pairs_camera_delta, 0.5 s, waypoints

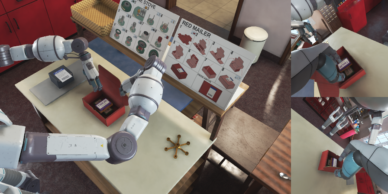R -92 -26 1420, -19 30 93, -91 30 -28, 21, tips 21 29 153, 22 87 155, 9 55 93. L -312 -68 1559, 0 65 76, -61 -60 51, 45, tips 21 -26 153, 30 -91 155, 6 -92 154. Base. Camera 1302, 0 -65 -76

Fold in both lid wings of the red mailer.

R: position x=+0 y=+0 z=+0 thumb thumb_x=+0 thumb_y=+0 thumb_z=+0 index index_x=+0 index_y=+0 index_z=+0 middle middle_x=+0 middle_y=+0 middle_z=+0 | L: position x=-43 y=-73 z=+5 rotation rx=+0.1 ry=+16.6 rz=+12.7 grip=-6 thumb thumb_x=+0 thumb_y=-4 thumb_z=+0 index index_x=+0 index_y=+5 index_z=+0 middle middle_x=+0 middle_y=+3 middle_z=+0 | base forward=+0 left=+0 turn_left=+0.0
